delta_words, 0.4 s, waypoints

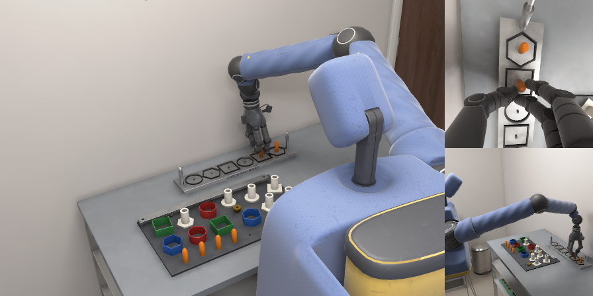R 85 965 1652, 11 99 -6, 48 -10 -87, 0, tips 0 -12 175, 15 20 180, -15 1 173. Base. Camera 1822, -3 50 87, 100 6 0

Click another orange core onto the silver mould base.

R up 1 tipaway 0 open 25t500488501i500505498m500521504 B500500500
